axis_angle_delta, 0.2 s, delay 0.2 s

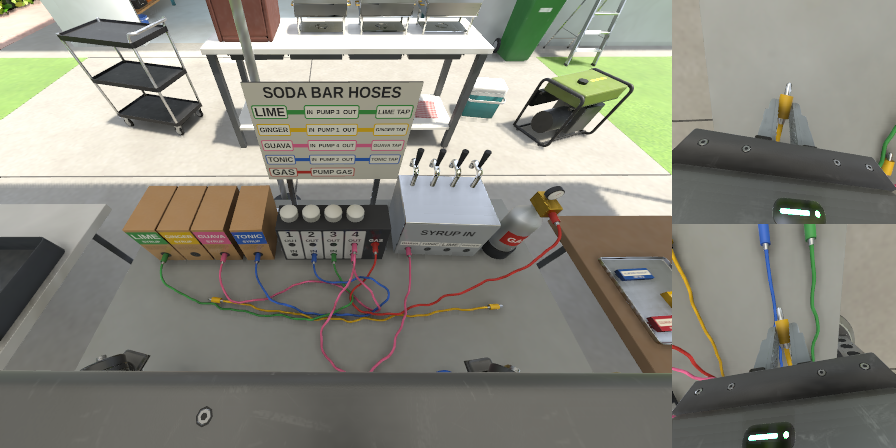R 154 -342 103, 10 -22 -97, -99 -14 -7, 16. L 171 531 67, 9 40 -91, 97 -22 0, 16. Base. Head 0 54. Camera 123 0 824, 58 0 -81, 0 -100 0

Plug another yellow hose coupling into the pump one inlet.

right position: 7.8 5.8 2.5; rotation: 0.51 -0.59 0.63 18.2; gripper: 0.0
left position: 1.5 -0.4 1.2; rotation: -0.07 0.11 -0.99 13.9; gripper: 0.0
base: 0.0 0.0 0.0
